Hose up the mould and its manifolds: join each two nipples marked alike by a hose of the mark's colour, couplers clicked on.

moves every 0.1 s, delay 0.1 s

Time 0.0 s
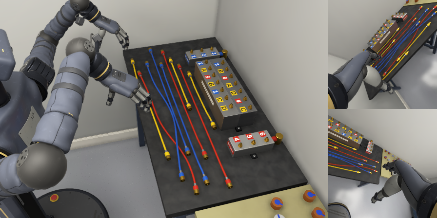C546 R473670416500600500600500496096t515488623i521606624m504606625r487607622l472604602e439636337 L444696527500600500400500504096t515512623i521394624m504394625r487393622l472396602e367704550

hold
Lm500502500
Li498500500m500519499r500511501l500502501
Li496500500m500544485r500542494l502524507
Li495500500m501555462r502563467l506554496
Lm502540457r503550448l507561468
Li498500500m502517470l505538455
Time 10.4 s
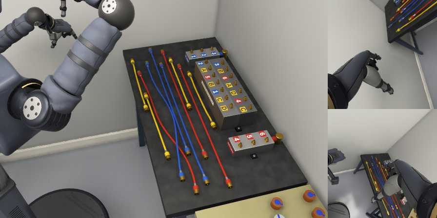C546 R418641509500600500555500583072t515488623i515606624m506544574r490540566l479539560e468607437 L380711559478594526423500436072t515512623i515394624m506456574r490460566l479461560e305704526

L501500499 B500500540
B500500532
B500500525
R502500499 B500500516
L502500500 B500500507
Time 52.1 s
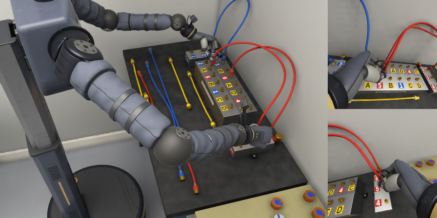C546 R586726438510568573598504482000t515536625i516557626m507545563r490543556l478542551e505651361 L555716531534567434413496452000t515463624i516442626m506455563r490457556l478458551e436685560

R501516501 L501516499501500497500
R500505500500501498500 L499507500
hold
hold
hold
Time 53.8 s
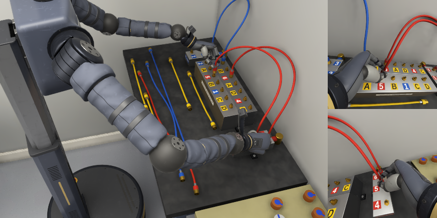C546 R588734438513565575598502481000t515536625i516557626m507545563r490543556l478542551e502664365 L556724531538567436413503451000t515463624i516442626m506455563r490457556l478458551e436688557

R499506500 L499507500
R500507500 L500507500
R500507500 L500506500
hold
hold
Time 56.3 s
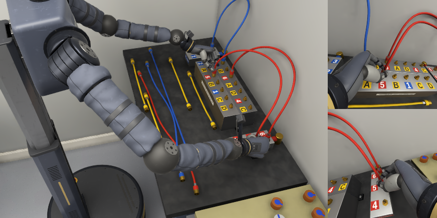C546 R588738438515563576598499481000t519536625i516556626m507545563r490543556l478542551e500671368 L556728531541565436413506451000t518463624i516442625m506455563r490457556l478458551e438688554

R499505501t498517495i503483494 L501505500
R499502501t498511497i502489496m500500502r500499502l501500501 L501502500t498491497i501509497m500500502r500501502l500501501
R499498499t498504498i501497498m500499507r500499503l500499503 L499499501t498500499i500500499m500503504r500500504l501502505
R497492492499500501500t498496499i499506499m500499506r500498508l501497506 L495493507501500502500t498506500i499494500m500501509r500502507
R496485485498499500500t498495499i499506499m500499508r500499505l501498507 L491485515503500502500t498507500i499493500m500500508r500501505l500501504
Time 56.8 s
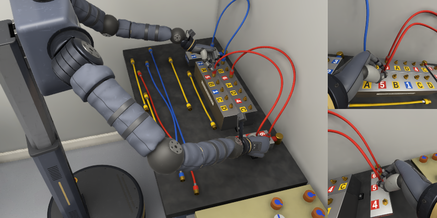C546 R588738438513565575598501481000t517535625i516557626m507544566r490542558l478541552e501668366 L556728531538567436413503452000t516464624i516442625m506456565r490458558l478459553e437689556

R491477482494497500500t499495500i499506500 L484477522506501502500m500499505
R485474485489496500500t499498500r500500502 L478475525510501504500i500498500m500500502r500500502l500500502
R478478495486496500500i500501500r500500502l500500501 L474479526514502506500m500500502r500500502
R471484508485495501500e507461494 L471485525516502506500l500500502e481485527
R466489518484495501500r500499501e508470499 L467490524516502507500r500501501e478485526
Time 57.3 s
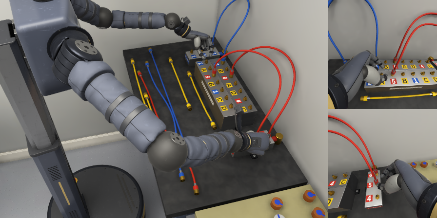C546 R581727431510575565599499486008t515531624i515563625m507543574r490541564l479539559e502649357 L546717543532578447412504453010t515471624i515435625m507457573r490459564l478460558e429684566

R462492524484495500500r500499501e507482503 L464492524516503507500r500501501l501500501
R458495530484494501500 L463495523516503506500r500501501
R457496532485494501500r500500501 L463497522515502506500l501501501
R458498533486495500500 L463500521514502507500
R459500533487496500500e518502524 L463502521514502506500
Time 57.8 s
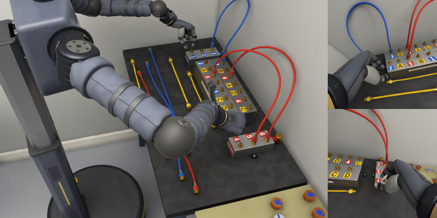C546 R559723443505591541600496496008t515531624i515563625m507543574r490540566l478539559e507640359 L526714557520594473409507458010t515471624i515436625m507456574r490460566l479460559e415677579

R459501533487496501500 L464502521513502506500
R459501533487495501500 L463503521513502506500
R458504532487495500500e521509541 L463505522513502506500
R459505532488496500500e521509549 L463506522512502505500
R459506533488497500500 L464508521512501505500
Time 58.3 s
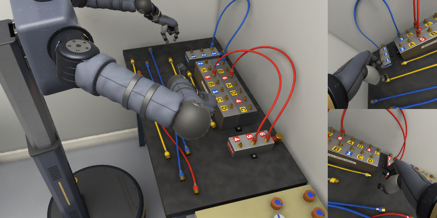C546 R536724460502599517600497506008t515531624i515563625m507543574r490540566l478539559e517643377 L505715570508600498407507464010t515471624i515436625m507456574r490460566l479461560e400669586

R459507533488496500500 L464510521513501506500
R459509532487496501500e508516561 L464512521513502506500
R460510531487496501500e502517564 L464514520513502505500
R460512531487496500500e496518564 L464516520513502505500
R459514531487496500500e489520564 L464517520513502506500
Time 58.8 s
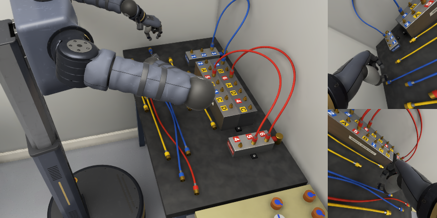C546 R513728477502600493599499514008t515531624i515563625m507543574r490540566l478539559e523652410 L484721582499598522405506468010t515471624i515435625m507456574r490460566l479461560e385661589

R459516531487495500500e483520562 L464520521514501506500
R460518531487495500500e477521559 L465522520514501506500
R462519531487496500500e471521555 L466524519514502506500
R463521530487496500500e464527547 L467526519514502506500
R466524526487495500500e460535534 L470528516514501505500
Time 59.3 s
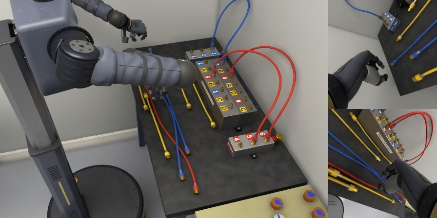C546 R491737493504595468598503521008t515531624i515563625m507543574r490540566l478539559e512663443 L464732595489588547404503472010t515471624i515436625m507456574r490460566l479461560e375656589

R472526521488496501500e459538522 L476529513513501505500
R482523514491497501500e466530512 L484526508510501504500
R491519507495498500500e476520506 L492520504507501503500
R497511503498499499500e488511502 L497511501
R499504500
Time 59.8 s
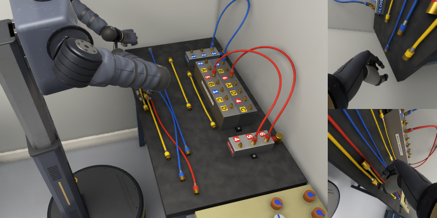C546 R477749502506586450596509526008t515531624i515563625m507543574r490540566l478539559e492679455 L452746601484575564403501475010t515471624i515436625m507456574r490460566l479461560e374662586

L500500499
hold
R500501500
R500508500499501500500e493507499
R500516500498503500500e485514498
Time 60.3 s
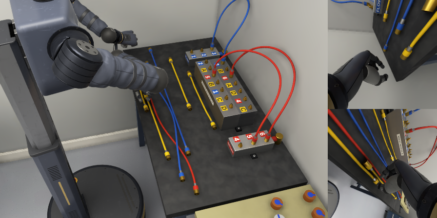C546 R477750502507586450596508527008t515531624i515563625m507543574r490540566l478539559e491681455 L452747601484575565403500475010t515471624i515436625m507456574r490460566l479461560e374663586

R500517500498503500500e484516496
R500514500e487514495
R500509500e491510495
R499505499e495506496
R499505499t500504501i500497501e498504497
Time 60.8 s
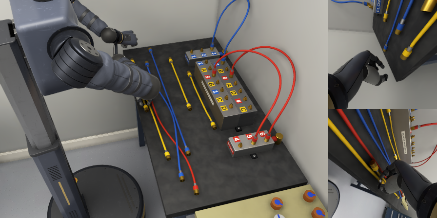C546 R477757502505585447597509523007t515531624i515562625m507543574r490540566l478539559e484687453 L452747601484575565403500475010t515471624i515436625m507456574r490460566l479461560e374662586

hold
Rt500504500i500496500
Rt500506500i501493500
Rt500506500
Rt500505500i501492500
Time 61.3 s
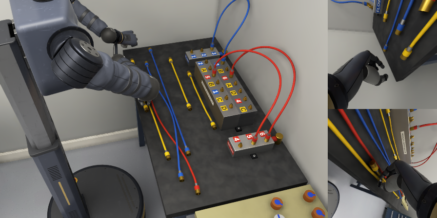C546 R477757503506585447597508523001t515535625i515560626m507543574r490540566l478539559e484688453 L452747601484575565403500475010t515471624i515436625m507456574r490460566l479461560e374663586

Rt500502499
Rt501508498i502488497r500500499
Rt502513496i503483495m500500497r500500497l501500498
Rt502515495i503481493
Rm500500497r500500497l501501497
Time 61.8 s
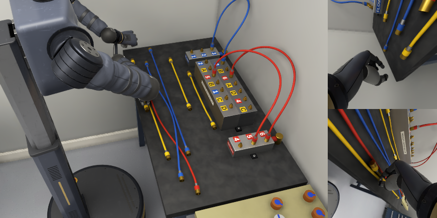C546 R477757503506585447597508523000t514539625i515558627m507543573r490540565l479539559e484688453 L452747601484575565403500475010t515471624i515436625m507456574r490460566l479461560e374663586

R499505499t502511496i503484495m500500497r500500497
Rt502513496i503483495m500500497l501500498
Ri503482494m500500497r500500497l500500498
hold
Rt501511497i502487496m500500497r500501497l500500498
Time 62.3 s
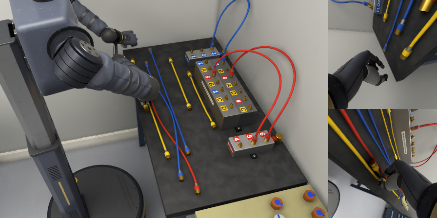C546 R477757503505585447597508523000t515538625i516556627m507543568r490540561l479540555e484688453 L452747601484575565403500475010t515471624i515436625m507456574r490460566l479461560e374663586

hold
Rm500501500r500501500l500501499
hold
R500503498501500501500
R500501498504500501500e501505490 L501501498
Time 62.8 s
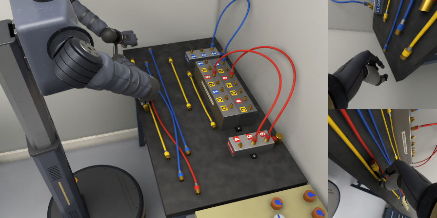C546 R477757503505585447597509523000t514538625i516557627m507544566r490541559l478540553e484688453 L452747601484575565403500475010t515471624i515436625m507456574r490460566l479461560e374663586

R500498497508500501500e502509482 L502501494
R499495498512501501500e505511476 L503501489
R499491499516501501500e505512472 L504501484
R500488499518501501500l500500501e503514467 L505501479
R500489499518501501500e502512468 L506502474
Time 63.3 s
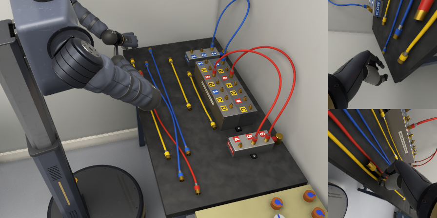C546 R477755503503593463597506524000t514541625i517552626m507544567r490542559l478541553e486693443 L453747597484575565403500475010t515471624i515436625m507456574r490460566l479461560e375665585

R500490500517500501500t502509497i502491497 L507503469501501500500
R499491501516500501500t502511496i502489496m500500499r500501499l501500499 L508504467
R499493502512501501500t502512496i502488496m500500498r500501498 L508504470
R499496502508501501500i502488495m500500498l500501498 L506503476
R500498501505500500500m500500498r500501498 L503502487e507507497
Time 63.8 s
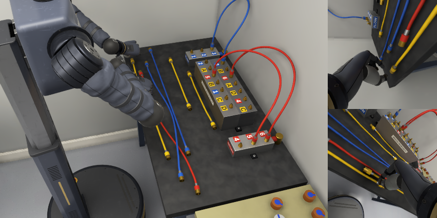C546 R476750504501600493597501524000t515542624i517551626m507544566r490542558l479541553e488696430 L457749581484574565403500476010t515471624i515436625m507456574r490460566l479461560e379675580

Rt501509497i501491497m500501498r499501498l500501498 Le504501500
Rt501504498i500496498m500500499r499500499l500500499
Rm500500502r500499502l501499501
Rt500503499i500497499m500499504r500499503l501499503
Rt501504499i500501500m500499505r500499505l501499504
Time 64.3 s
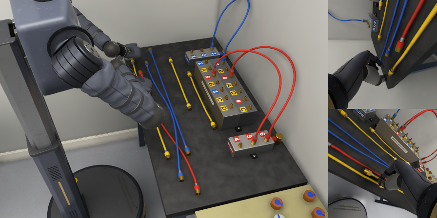C546 R476749505501600497597500524000t514539625i518550625m507545564r490542557l478541551e488697428 L458749578484574565403500476010t515471624i515436625m507456574r490460566l479461560e380677579

Rt500504499m500499505r500499505l500499504
Rm500500505r500499504l500499504
Ri500501500r500499503
Rm499500503
Rr500500501l501500501
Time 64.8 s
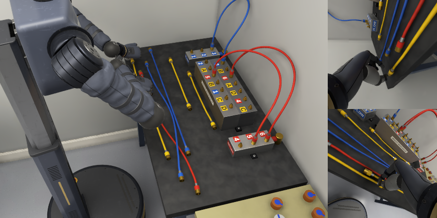C546 R476749505501600497597500524000t514539625i518550625m507544572r490541564l478539558e488697428 L458749578484574565403500476010t515471624i515436625m507456574r490460566l479461560e380677579

Rm500500501r500500501
Ri500502500
hold
hold
Rt501503499
hold
hold
Rt500504499i500501500
hold
hold
hold
Rt500503499i500502500
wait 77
L500510499501499501500
L500519499501497501500
L500520499
L500515500
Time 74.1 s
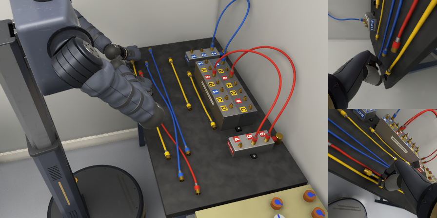C546 R476749505501600497597500524000t514539625i518550625m506544573r490540565l479539558e488697428 L458754577482573566404500474010t515471624i515436625m507456574r490460566l479461560e381680577

L500509500
L500504499
L500502500
hold
hold
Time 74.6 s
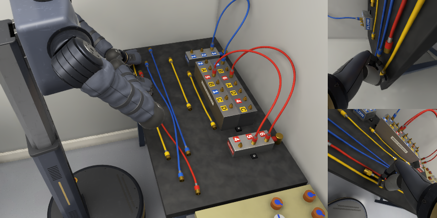C546 R476749505501600497597500524000t514539625i518550625m506544573r490540565l479539558e488697428 L458758577482573565404500473010t515471624i515436625m507456574r490460566l479461560e382682575

Lt501496500i500503500
Lt500495500
Li500504500
Lt500496500i500504500
Lt500496500i500504500
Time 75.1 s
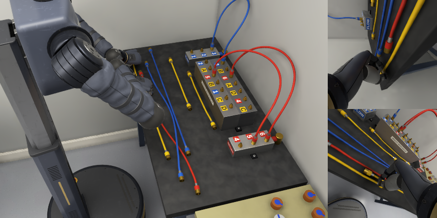C546 R476749505501600497597500524000t514539625i518550625m506544573r490540565l479539558e488697428 L458758578482573565404500473004t515467624i515438625m507456574r490460566l479461560e382682575

Lt500496500i500505500
Lt500496500i501506500
Lt501498499i501503499
Lt501494498i501507497m500500498r500500499l500500499
Lt501490496i502511495m500500497r500500497l500500497
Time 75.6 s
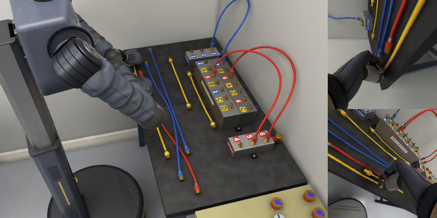C546 R476749505501600497597500524000t514539625i518550625m506544573r490540565l479539558e488697428 L458758577482573566404500473001t515464625i516441626m507456574r490460566l479461560e382682575

Lt501491497i502510497m500500497l501500497
Lm500500497r500500497
Lt500493498i501508498m500500497r500500497l501499497
Lt501492498i501509497m500500497
Lt501491497i502510496m500500497r500500497l500500498
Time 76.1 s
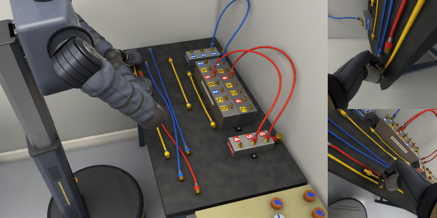C546 R476749505501600497597500524000t514539625i518550625m506544573r490540565l479539558e488697428 L458758578482573566404500473000t515463624i516442626m507456570r490460561l479460555e382682575

Lt500494498i501507498m500500497r500500497l500500498
Lt500493498i501508498m500500497r500499498
Lt501492498i501509497m500500497l500499498
Lt501493498i501508497r499499499
L500500500t501494498i501507498m500499498r499499499l500499499
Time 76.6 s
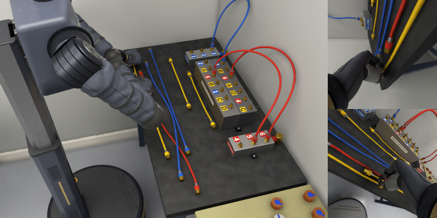C546 R476749505501600497597500524000t514539625i518550625m506544573r490540565l479539558e488697428 L458758577482573566404500473000t515463624i516442626m507456565r491459558l479460552e382682575

Lt501493498i502508498r499499499
Lt500494498i501507498r500498499
Lt501495499i501506498m500501501r500499501l500500501
Lt501494499i501507498m500501502
Li501506498
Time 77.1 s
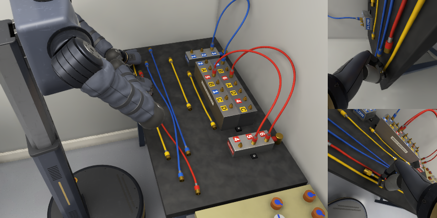C546 R476749505501600497597500524000t514539625i518550625m506544573r490540565l479539558e488697428 L458758577482573566404500473000t515464624i516442626m507456564r490458558l478459552e382682575

Lt500494498m500500502l501500501
Lr500500501
hold
R500499500 L500498499
R501495500502501500500 L502489497499498498500
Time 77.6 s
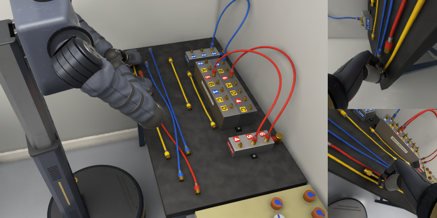C546 R476749505501600497597500524000t514539625i518550625m506544573r490540565l479539558e488697428 L458758577482573565404500473000t515464624i516442625m507456566r490458559l479459553e382682575

R503490500504502500500 L505478495496496495500
R507484500506502500500 L510468491493495492500
R512478499508503500500 L517462489492493490500e503492507
R517474498510503500500 L523460489491492489500t501493498i501507498
R521472498510503501500e516491484 L527461489490491489500t501492498i501509498m500500499r500500499
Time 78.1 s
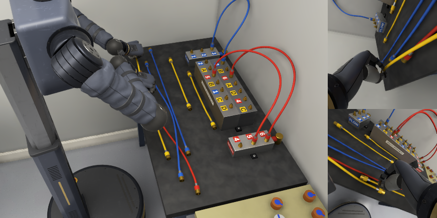C546 R480741505501600508598498520000t514539625i518550625m506544573r490540565l479539558e491696425 L464743573487582555407509464000t515464624i516442625m507456567r490458559l479459553e382679578

R524471498510504501500e516490484 L530464488490491488500t501491497i501510497m500500498r500500498l500500499
R526472497510504500500e514490482 L532466488490492488500t501489497i502511497l500499498
R527473496510504500500e513490481 L532469489490492488500t501488496i502512496m500499498r500499498
R528473497511504500500 L533471489490491488500t501487496
R529476497511503500500 L535474488490491488500m500499498r500499499l500500499
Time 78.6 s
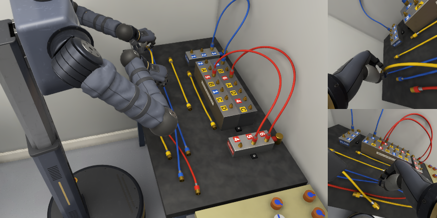C546 R495725505501596527599496512000t514539625i518550625m506544573r490540565l479539558e499690415 L481725566499593537418521446000t515464624i516443626m507455564r490457557l478458552e390682577

R530478496510503500500 L536476488490491488500
R531480496510504500500 L537479488490491488500
R531483497510504500500e508490481 L537481488490491488500
R531486497510504500500e507490481 L537484487490492488500
R531488497511504500500e504492481 L537487487490492488500
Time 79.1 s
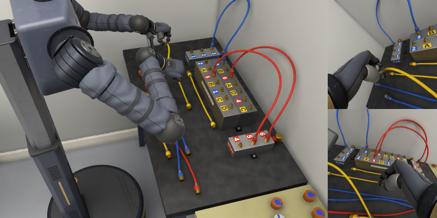C546 R512713504503589546600495504000t514539625i518550625m506544573r490540565l479539558e504685404 L503713559516597519435525429000t515464624i516443626m507455563r490457556l478458551e406690569

R531490496511503500500 L538490487490491488500
R531492496510503500500 L538491487490491488500e528506480
R530495497510504500500 L537493487490491488500e526505481
R530497497510504500500 L535495488490491487500
R529498497511504500500 L534497488490492487500
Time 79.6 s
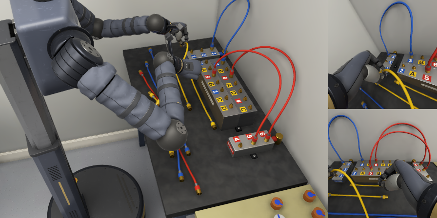C546 R529709503506578562600495496000t514539625i518550625m506544573r490540565l479539558e505682395 L525708551536593505454523414000t514464624i516443626m507455563r490457556l478458551e422694558

R528498498511504500500 L534497488490492488500
R527499499510504500500e498499494 L534499488490491488500
R527502501510504500500e498500497 L535501489490491488500
R528504505510503500500e497505502 L537503490489491488500
R527506509510503500500e496508508 L539506491489491488500
